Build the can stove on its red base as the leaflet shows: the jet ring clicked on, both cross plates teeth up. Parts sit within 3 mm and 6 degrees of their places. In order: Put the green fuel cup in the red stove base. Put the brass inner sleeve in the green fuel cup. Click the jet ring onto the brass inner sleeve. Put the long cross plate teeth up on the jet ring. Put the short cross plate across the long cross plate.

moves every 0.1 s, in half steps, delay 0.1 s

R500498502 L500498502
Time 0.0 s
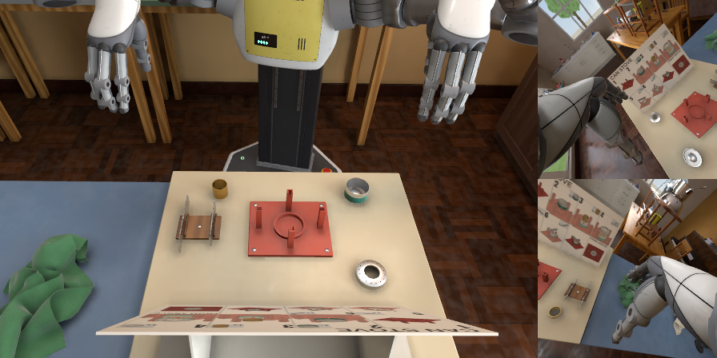C547 R445591392500600500479500402104t509490633i525612635m507613635r489613631e388575467 L562579372500600500521500598104t509510633i525388635m506387635r489387631e632576435

hold
Lr499511501
Lr499545493
Li501500500r500563468
Lr501554444
Lr502525449
hold
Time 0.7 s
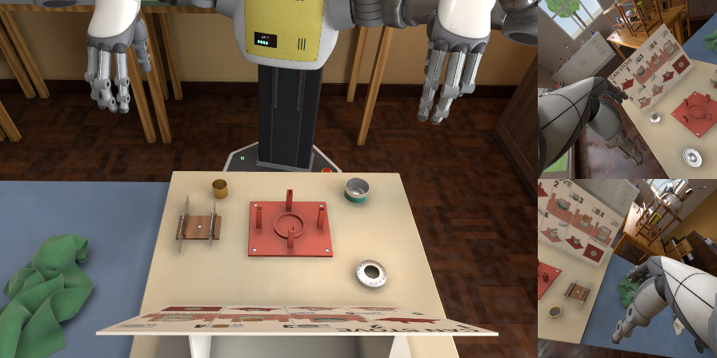C547 R445591392500600500479500402104t509490633i525612635m507613635r489613631e388575467 L562579372500600500521500598104t509510633i526388635m506387635r489455589e632576435

hold
Lr500500498
hold
Rr500489501
Rr499455493
Ri501500500r499437468
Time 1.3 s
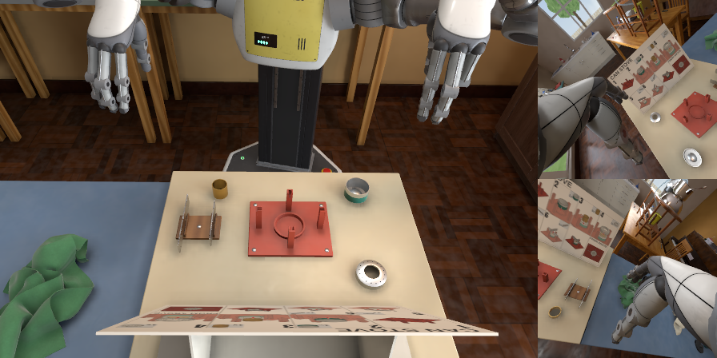C547 R445591392500600500479500402104t509490633i525612635m507613635r488597632e388575467 L562579372500600500521500598104t509510633i526388635m506387635r489456572e632576435

Rr500446443
Rr501475449
Rr501495472
hold
Rt500502501i500499500r501500498 Lt500498501i500501500
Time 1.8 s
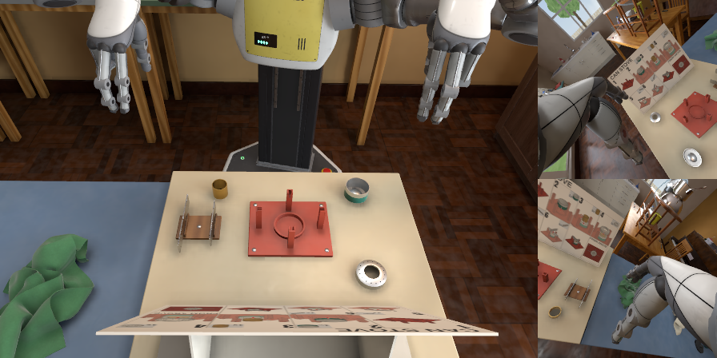C547 R445591392500600500479500402104t509490633i526612635m507613635r489543573e388575467 L562579372500600500521500598104t509510633i526388635m506387635r489456572e632576435

R506510504t501506501i500496501m500496500 L498510508500502500500t501494501i500504501m500504500
R516528504t501509501i500493500m500493500r500500499 L496528514500504500500t501491501i500508501m500507500
R530554504t502510500i500491500m500490500 L492554520500508500500t502490500i500510500m500510500
R542576504498500500500t501507500i500490500m500489500 L490578526500510500500t501493500i500511500m500511500
R550590504i500490500m500489500 L488594530500512500500i500509500m500511500
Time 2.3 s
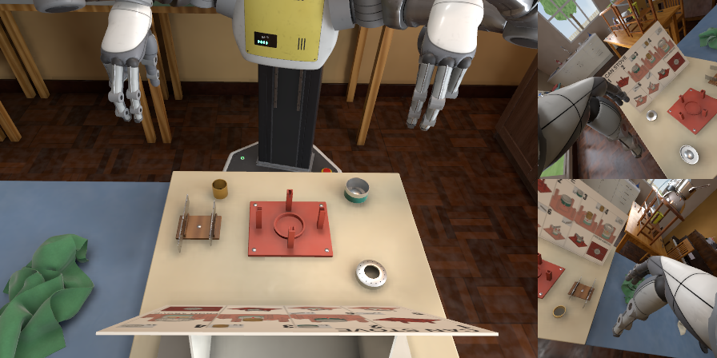C547 R450600393500600500479500402087t510501636i526603635m506604635r489543571e388578466 L561587375500600500525500597086t510499636i526398636m506396635r489456572e635579437

R552594506498500500500t500502499i500489500m500489500 L488596532500514500500t500498499i500509500m500511500
R552594506t501505500i500489500m500489500 L488598532500514502500t501495500i500503500m500505500
R550594504498500500500t501509500i500489500m500489500 L488598532500514502500t501496500i500503500m500504500
R550594504t502510500i500494500m500489500 L488598532500514500500i500502500
R550594506498500500500t502510500i500495500m500495500e526558472 L488598532500514500500t501497500
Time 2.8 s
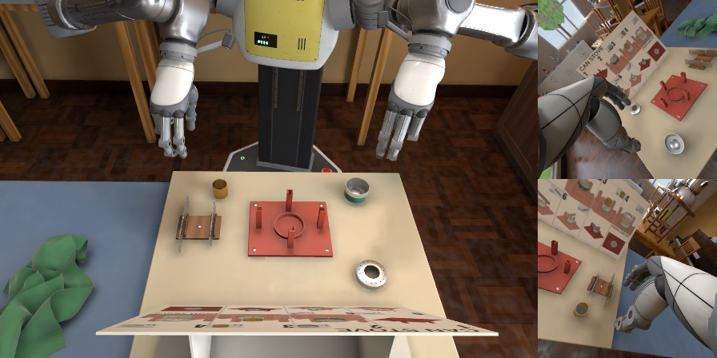C547 R463625393499600498479498402062t512508634i526586636m506587635r489543571e392589460 L558614383500600500537500593070t511494634i526407636m506408635r489456572e643590443

R548592506t502510500i500496500m500496500 L486598532502514502500t501496500
R546590504498500500500t500503500i500496500m500497500 L486598532502514502500t500499500i500499500e516540516
R536574504t501516498i499489499m500490498r500500498 L488596530500514500500t500493500i500504500m500504500r500500498
R524554504498500500500t500501500i500499500m501500500r501500500 L488592528500514500500t500499500i500500499m501500500r500500499
R512530504t500503500i500500499m500501500 L490576524500510500500t500494500i500502500m500502500
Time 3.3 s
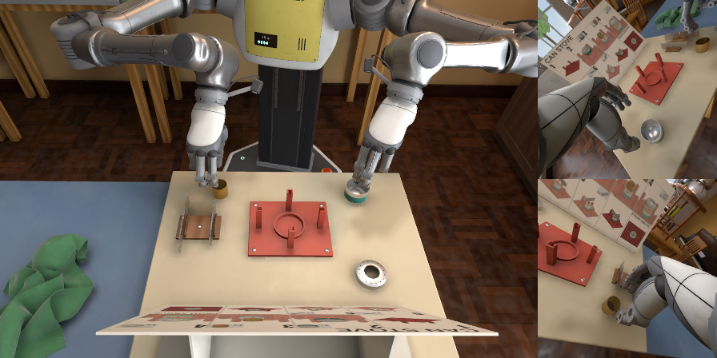C547 R476649394499600497479497402035t514525634i525576635m507576634r489543570e400604453 L554642391500600500550500587061t512488634i526411636m507411635r489456571e649603449

Rt499495500i501505500m500505501r500500501 L492554518500506500500t500501500i500498500m500498500
Rt500498500i500503500 L496530510500504500500
L498512506
R498498502
hold
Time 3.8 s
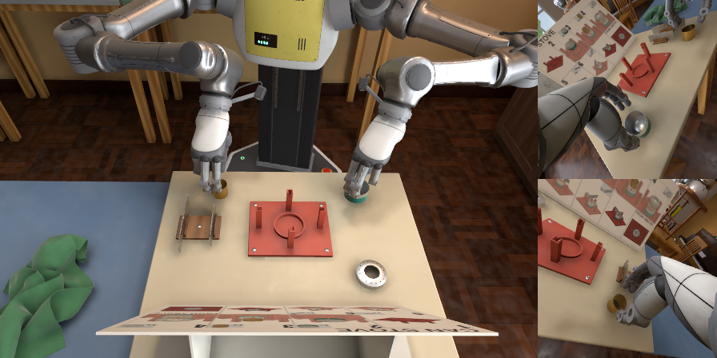C547 R476651394499600497479497402045t514520634i525581635m507581635r489543571e400605453 L554651394500600500553500585064t512489634i526409636m507409635r489456571e649607450

hold
hold
L498496502
R498496504
L498496502
L498496504
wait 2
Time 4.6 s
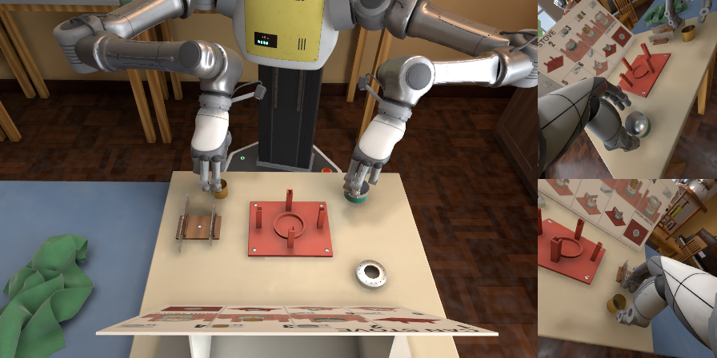C547 R476650394499600497479497402045t514520634i525581635m507581635r489543571e400605453 L553650394500600500553500585064t512489634i526409636m507409635r489456571e649607450

R498514502 L498516502t500498500i500502500m500502500
R500526500 L498532500498500500500t501496500i500505500m500505500
R500526500 L498530500
R500516502 L498516502t501496500i500505500m500505500
Lt501496500i500505500m500505500
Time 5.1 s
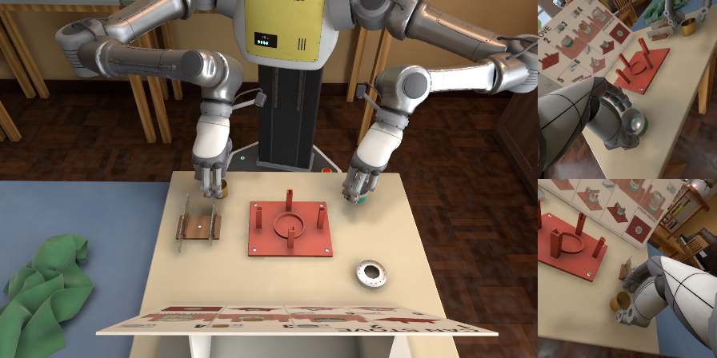C547 R476655394499600497479497402045t514520634i525581635m507581635r489543571e400607453 L553656393500600500553500585055t513485634i526414636m507414635r489456571e649611450

R498500502 Lt501496500i500505500m500505500
Lt501496500i500505500m500505500
R498500502 Lt500501500i500506500m500505500
Lt500497500i500502500m500501500
L498496502t501491499i499503499m500502499r500500499
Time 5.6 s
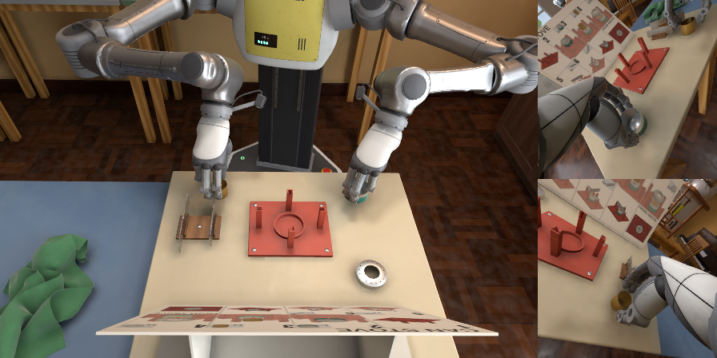C547 R476656394499600497479497402045t514520634i525581635m507581635r489543571e400607453 L553656393500600500553500585048t513484634i526420636m507420636r489456571e649611450

L496484500t501483498i499504499m500504499r500500497
L490470496t501484497i499506499m500506498
L472452486t501484498i499509499m500508498r500500497
L454440474t501485498r500500497
L436434464t501485498r500500497
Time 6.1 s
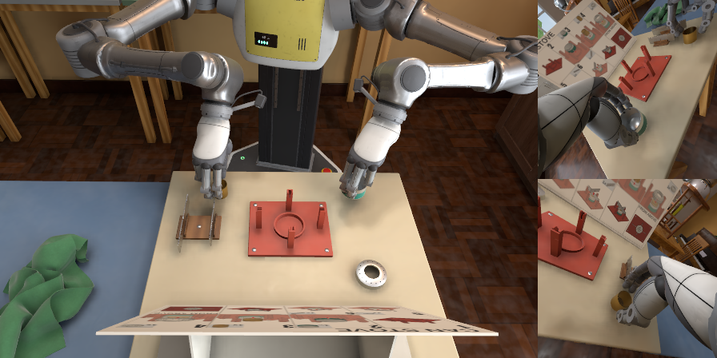C547 R476656394499600497479497402045t514520634i525581635m507581635r489543571e400608453 L549649391500600500553500585046t513481634i526419636m507419635r489456567e647610447

L426434458t501485497r500499497
L418440452t501484497r500499497
L414448451t501484497r500499497
L412464451t501485497r500499497
L412482451t501485497
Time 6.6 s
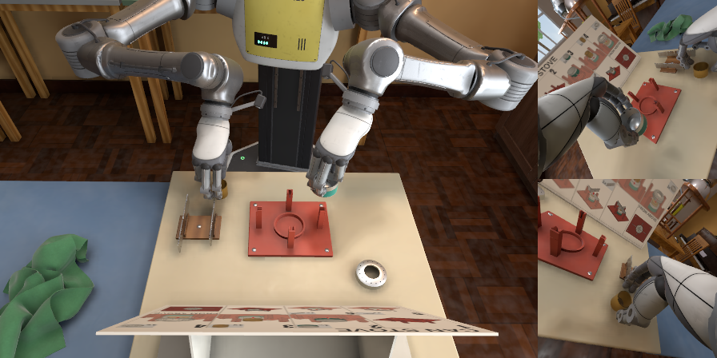C547 R476656394499600497479497402045t514520634i525581635m507581635r489543571e400607453 L529634378500600500553500585046t513481634i526419636m507419635r489455562e627608428

L428514458t501485497r500499498
L446540470t501485498r500499499e452524478
L470550484t501485498e476530492
L488544494t501485498
L500526500t501484497
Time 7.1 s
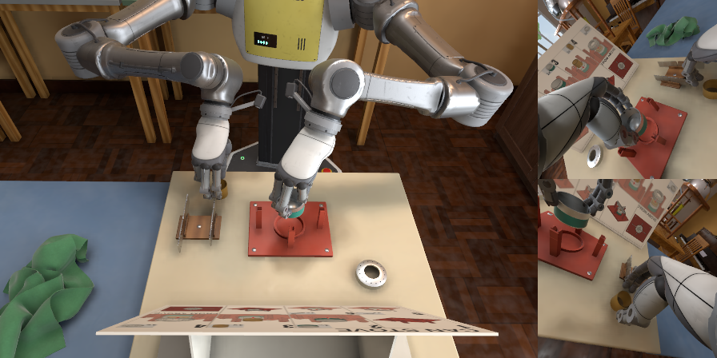C547 R476656394499600497479497402045t514520634i525581635m507581635r489543571e400607453 L514641370501600500553500585046t513482634i525420636m507419635r489454560e610611418

Lt501484497
L500500504t501484497
Lt500485498
Lt500485498
Lt500485498
L502508500500500502500t500484497
